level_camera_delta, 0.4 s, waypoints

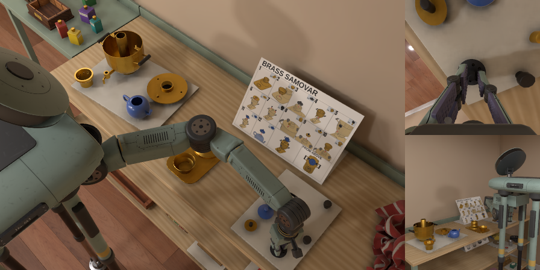R 240 1271 470, 0 100 0, 95 0 31, 18. Base. Camera 1311, -1 81 58, 100 1 0

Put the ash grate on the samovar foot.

R500500500500500500482 B500500500
